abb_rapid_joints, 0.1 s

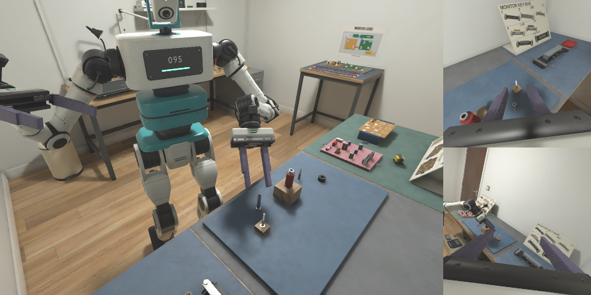R joints -9 39 56 127 -66 80 -45, 380 -324 355, 68 72 -15, 73 -64 22, 128. L joints 29 30 -41 121 -162 73 37, 552 90 127, 74 -29 -61, -31 -95 7, 50. Torso joints 364. Base. Camera 950 -226 560, -76 38 -53, 45 89 -1
T_ROB_R: MoveAbsJ [-9.3,39.4,56.0,126.5,-65.8,79.6,-44.9], vmax, fine, tool0;
T_ROB_R: g_MoveTo 128.0;
T_ROB_L: MoveAbsJ [29.5,29.7,-40.7,120.6,-161.8,73.0,37.3], vmax, fine, tool0;
T_ROB_L: g_MoveTo 49.8;
Set_torso [364.2];
Set_base [0.0,0.0,0.0];

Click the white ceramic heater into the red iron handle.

T_ROB_R: MoveAbsJ [-9.4,39.1,56.0,126.4,-65.9,79.6,-45.3], vmax, fine, tool0;
T_ROB_L: MoveAbsJ [42.7,34.3,-59.1,117.7,-164.1,73.1,54.1], vmax, fine, tool0;
Set_torso [365.9];
